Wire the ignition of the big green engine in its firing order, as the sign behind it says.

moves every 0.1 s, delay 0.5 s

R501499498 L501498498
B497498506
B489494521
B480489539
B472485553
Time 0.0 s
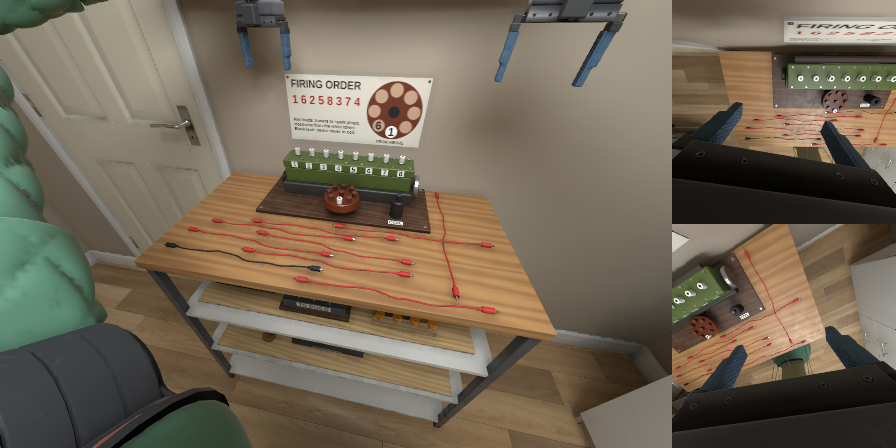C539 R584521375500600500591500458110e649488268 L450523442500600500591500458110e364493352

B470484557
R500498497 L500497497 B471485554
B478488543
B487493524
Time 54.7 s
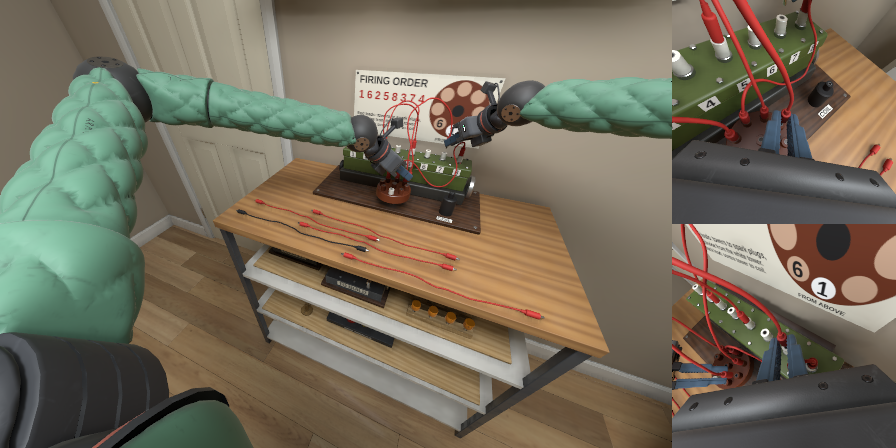C539 R580570431474566571594500535010e654515281 L549589415573566520527500404011e388524379

R501510498e498511508 L501509499
R501513498e498511508 L501511498
R501515498 L500514498
R500519498499500501500 L500518498
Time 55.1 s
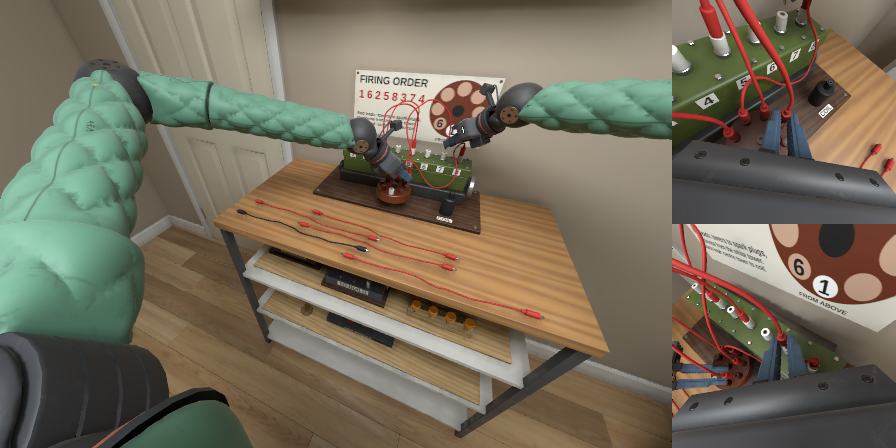C539 R579571431474566571594500535010e654515281 L549591415573565520526500404011e388525379

R500522499 L501523498e509509506
R500521499 L501525498498500503500e511506506
R500523499 L501523498
hold
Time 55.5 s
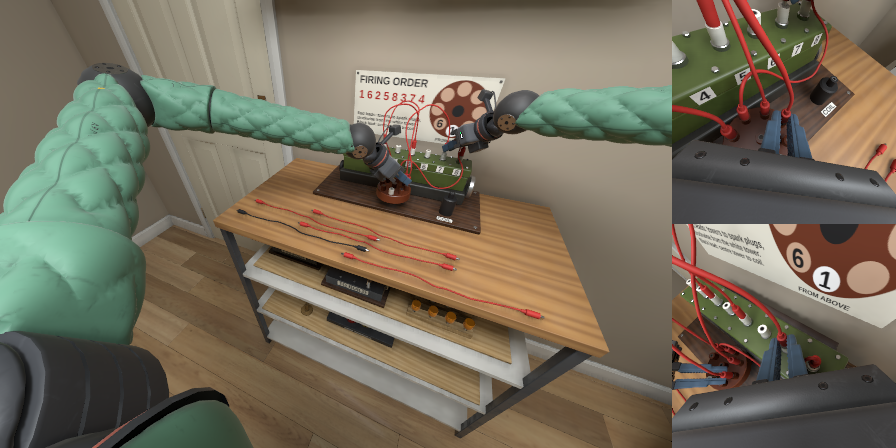C539 R580575431474565572594499535010e654516282 L549594416574563521527501404011e388527380

R500522499
R500517499 L501517498
R500511499 L500511498
R500504499 L500504498
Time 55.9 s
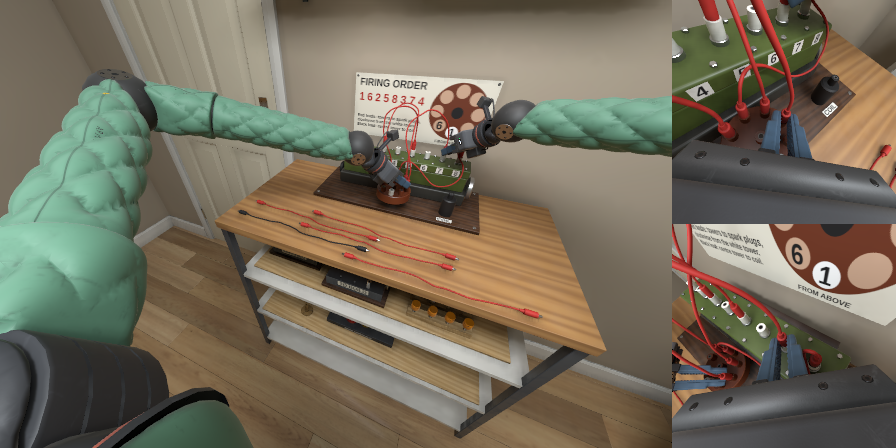C539 R580576433473562574594499535010e655519284 L550596417576561522527501404011e389530383

R500498498 L500498498
R500497498 L500497498
hold
hold
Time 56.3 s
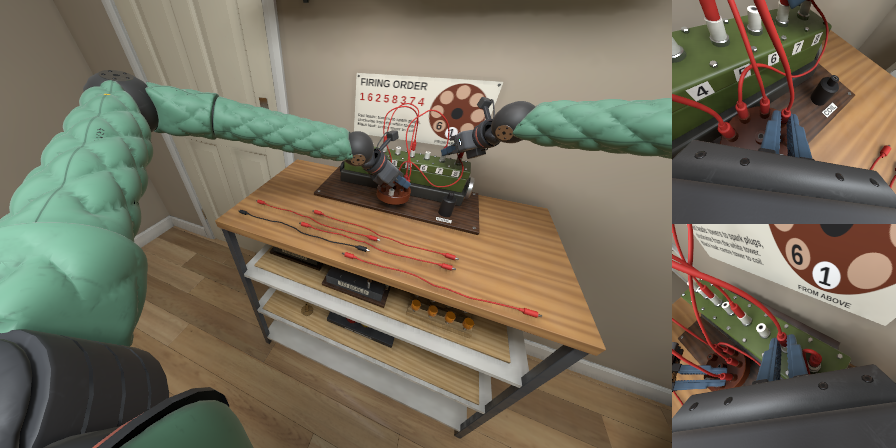C539 R580576433473563573594500535010e655519284 L550595417576562521527500404011e389529382

hold
R500498498500500500511 L500498498500500500511
R500499498501500500500 L500500498
R500500498 L500501499
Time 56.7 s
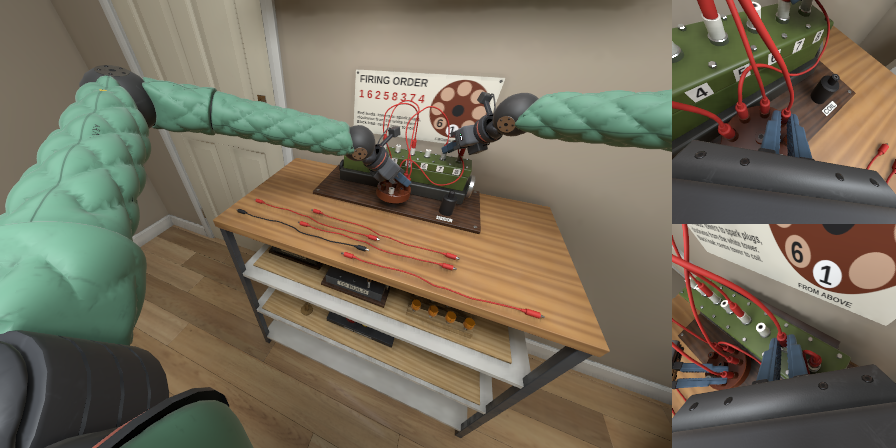C539 R580575431473566570594501535010e654518282 L549595415574564520526499404011e388527380

L500500498501500500500
R501495494499499500500e499502502 L496495497
R502487489498498500500e500498499 L491488494500501502500
R500475482495496498500 L483480490498502506500
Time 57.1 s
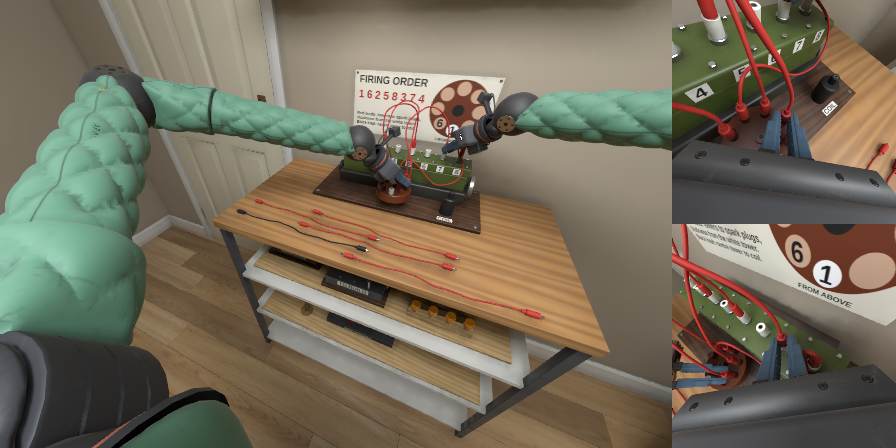C539 R579575431473566570594500535012e654518282 L549595415574564520526499404015e388527380

R499468476491493496500 L478476485497503510500e493485493
R502465472488491494500 L475474482497505513500e493483492
R507470470486489493500 L474476482497506515500e497484494
R514474469485489492500 L474478483497507517500e499485495
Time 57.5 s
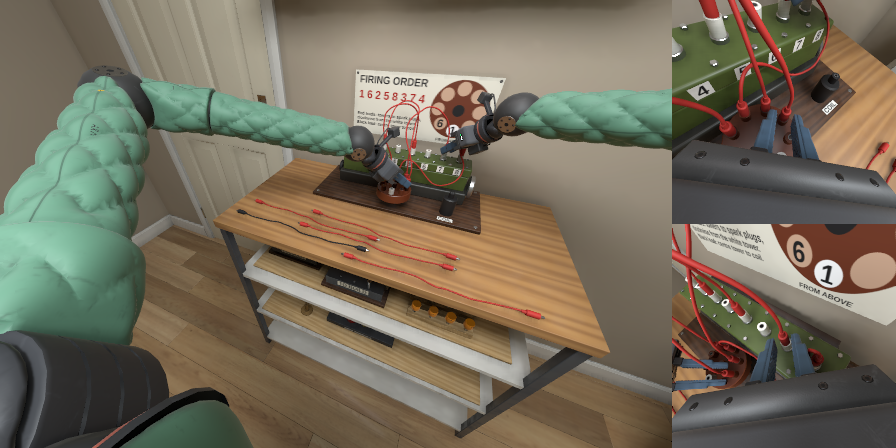C539 R579574429472566569593501536021e655516280 L547593414573565520526500403022e386527378

R519481467485490491500 L473481483497507517500e501485496
R522488463485491491500 L470485483497507518500
R521493459486491490503 L467488483497507518503
R518501457486492489500e500493494 L466493484498507519500
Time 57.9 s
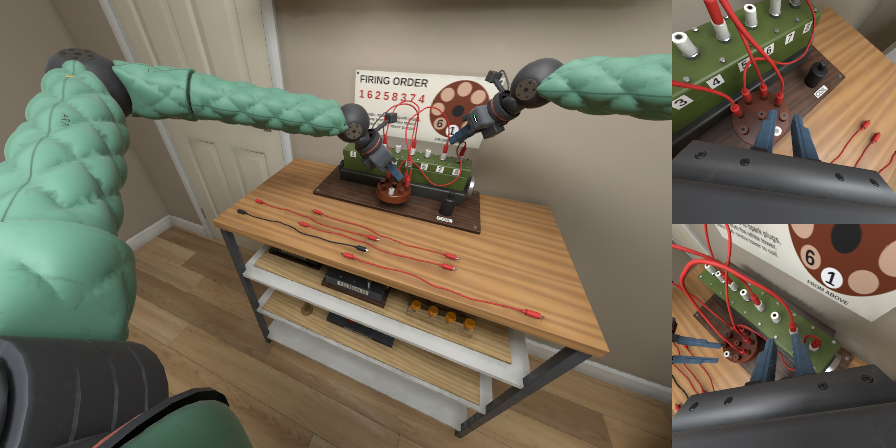C539 R580561419471578555588500547021e656511276 L537584409563577513520500402022e381519375

R512508458486492489506e497491497 L465497486498508519503
R504514460486493489500 L465502487499508518500
R498519460486493488503 L465507489499508518503e505491499
R491523461487492487500 L465511490500508519500e507490500
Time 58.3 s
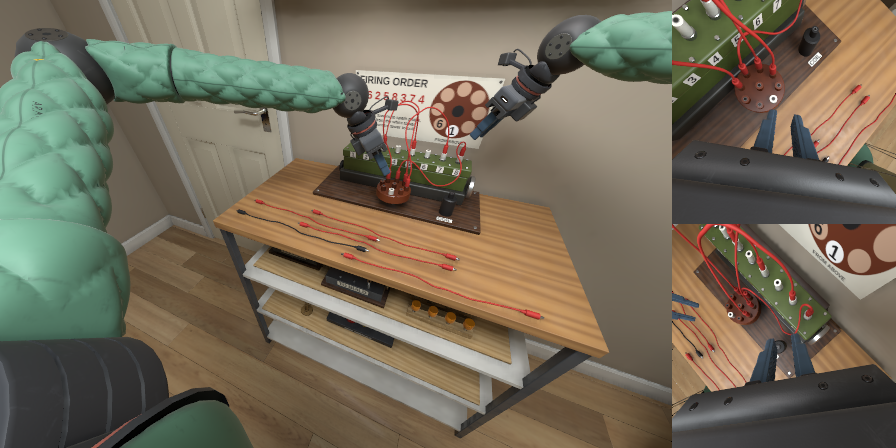C539 R588556405475590535581500558021e657507271 L525578402544590505510500401024e378513371

R487525463487492487504 L466513491501508519504e509492502
R483527466488493487500 L467515492502508518500e509495503
R479528467488493487500 L468516493502508518500e510496504
R477529469488492487500 L469517493502508518500e511496504
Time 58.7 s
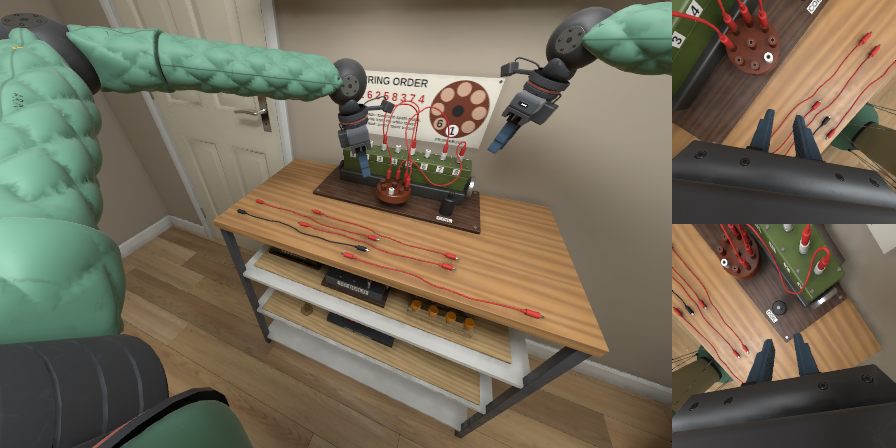C539 R590561389487598514575500567030e656502268 L511578398520598500499500400030e377509369

R477530469488492487500 L469518493503508518500e512497505
R478530470489492487500 L470518494503508518500e509509509
R479529471490492486500 L471517494503508518500e509514511
R481528473490492486500 L473517495504508518500
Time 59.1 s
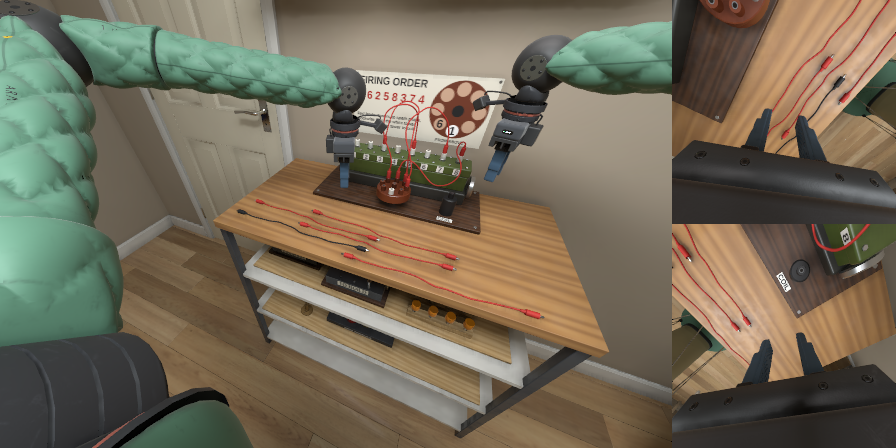C539 R583572375504600497567500574034e652498273 L497585395496600501488500401034e378506368

R482528473491492485500 L474517495505508518500
R484527474491492485500e467501534 L476516495506508517500
R486525476492492486500e465502534 L479514495506508516500
R487522479493493487500 L482512496505507514500
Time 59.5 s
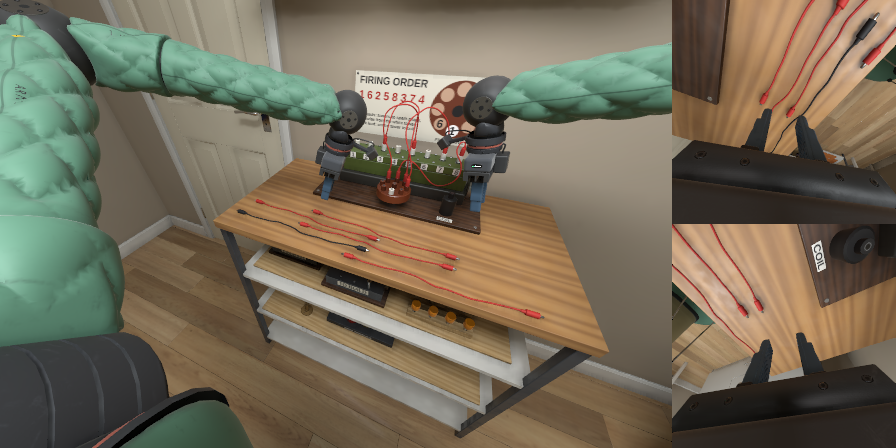C539 R574585363524595483558500581034e643495283 L484592393472596507476500403034e379508370

R490519483495495489500 L486511497504506512500
R492517487495496491500 L491511497504505510500
R493514491497497493500 L494510496503504507500
R496509494498498496500 L498506497502502504500
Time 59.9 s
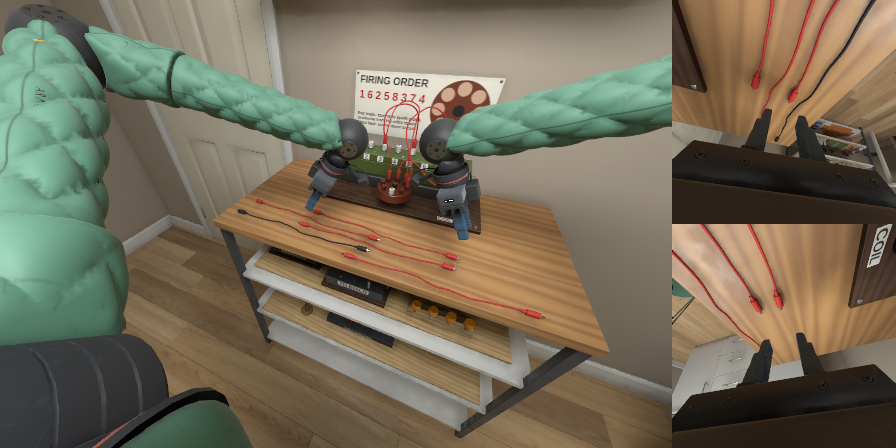C539 R567596353546585475548500588034e630494295 L474599392451585519465501406034e384507371

R498504496 L500502498
R500501498
hold
L500499499
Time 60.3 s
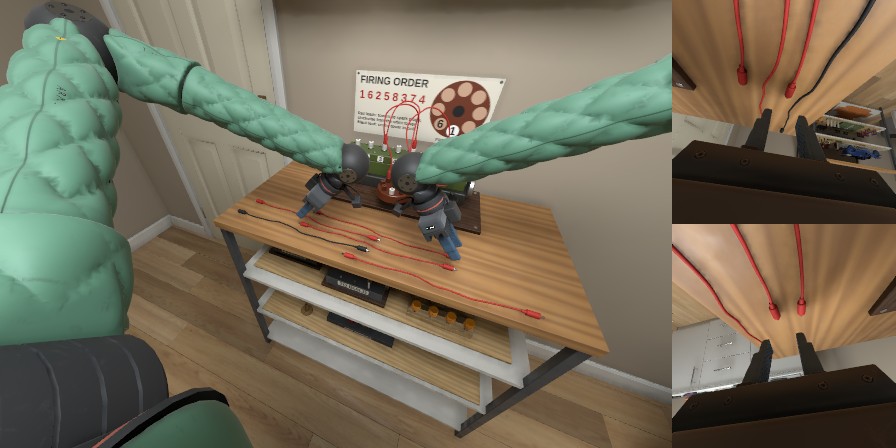C539 R564604348558576473543500590034e621495304 L470605391442577527458500409034e389507373

hold
hold
hold
R501506499500500500490 L501506498500500500490
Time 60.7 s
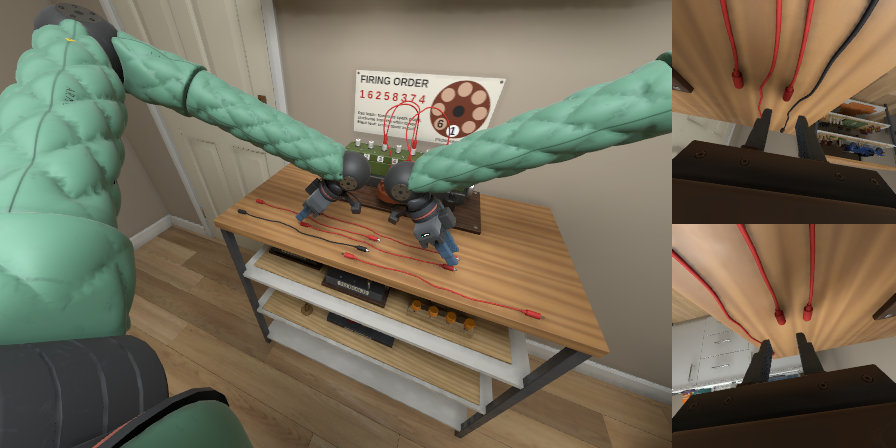C539 R563606347560575472542500591034e620496305 L470606391441575528458500409034e390507374

R501514499 L501514498e510507507
R501519499 L500519499
R500517499e496513510 L500516500
R500512499e496510508 L500511499
R500505499 L500505498
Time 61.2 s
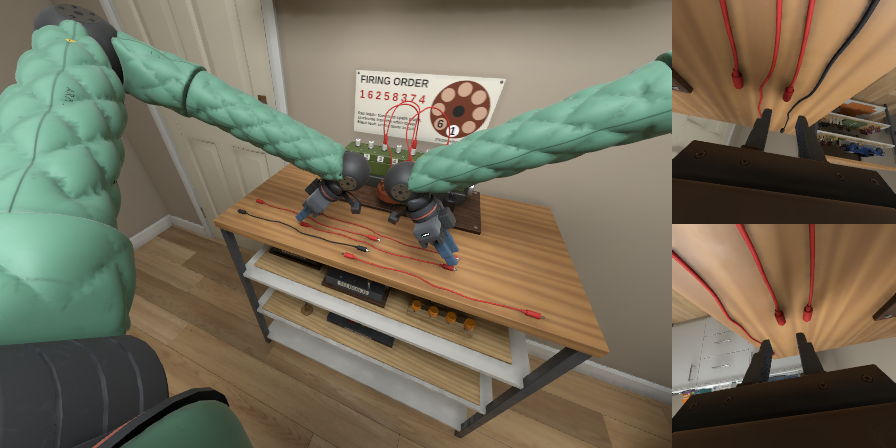C539 R563606348560575472542500591034e620497305 L470606391441576528458500409034e390508374

hold
R501499498
R501499499501500500476 L501498499500500500476
R500499499
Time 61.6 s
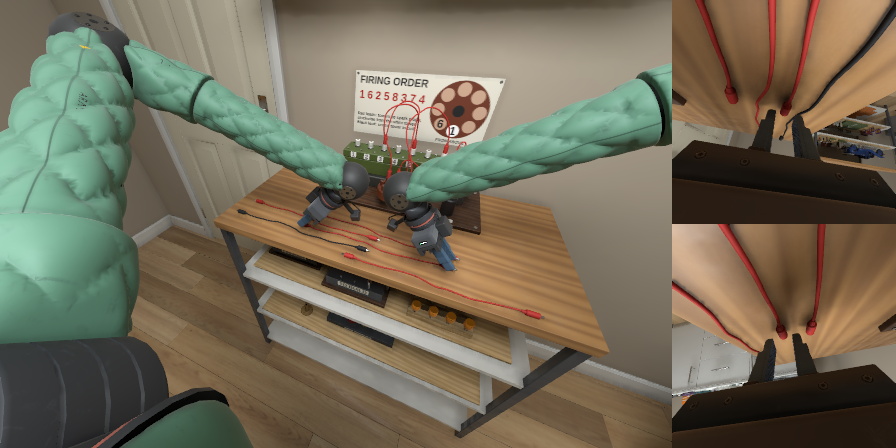C539 R563613347560575472542500591024e619500308 L470613391441576528458500409024e392510376

R500499499
hold
R500498499500500501500 L501497500
R501491500501501503500 L505489505499499498500
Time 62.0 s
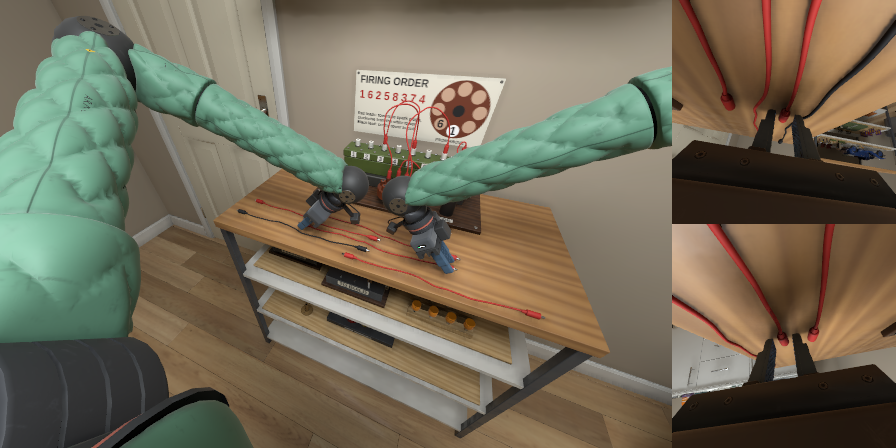C539 R563614347560575472542500591024e619501308 L470614391441576528458500409024e392511376

R502484502502502505500 L511479512498498495500
R503481506505504509500 L518472522496495489500
R503483509507506513500 L522472531495493485500e491500496
R502485513508508515500 L523474536494492483500
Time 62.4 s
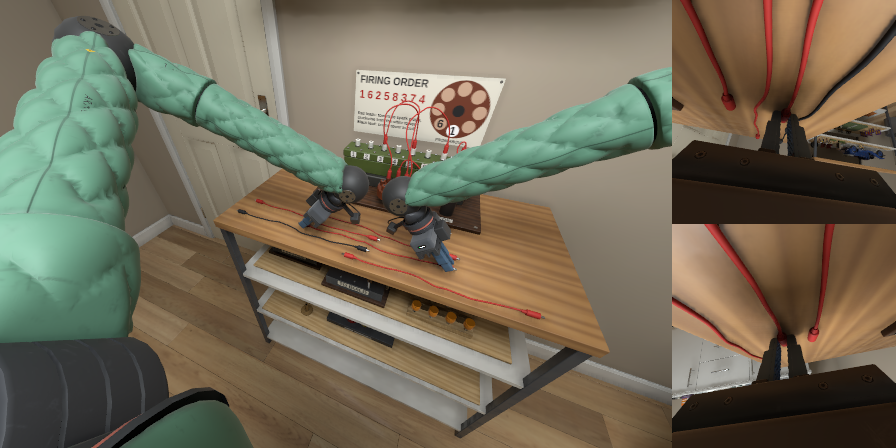C539 R563614348560575473542500591010e619501308 L470614391441576527458500409011e392511376

R500486515508508516500e527508482 L523476537494492483500
R498487518509508516500 L521479536495492482500
R496487519510507515500 L520480536496493482500
R495487521510508515500 L520479537496492482500e500511504
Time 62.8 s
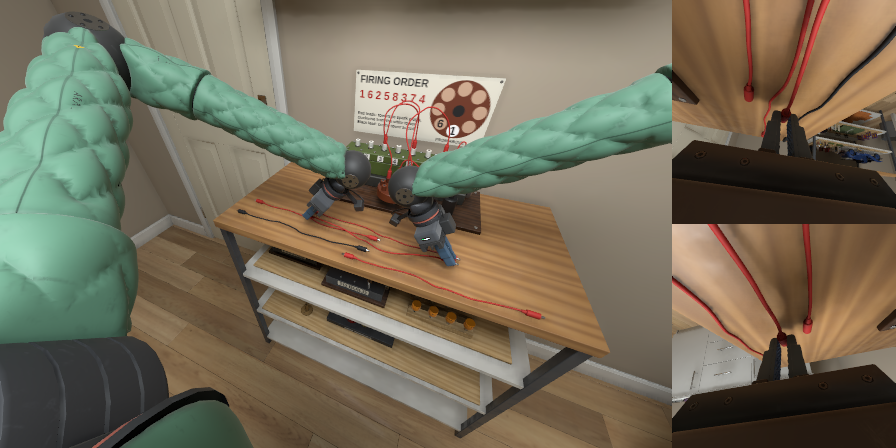C539 R564609350551582474545500589010e627499301 L475607397448582521462500407011e388509374

R493486523511508515500 L522478537497492482500e504509505
R491486526511508515500 L524476539497492482500e508509507
R490486527512508514500 L525475539498492482500e510510508
R488486528512507513500 L528474539498492482500e515509510
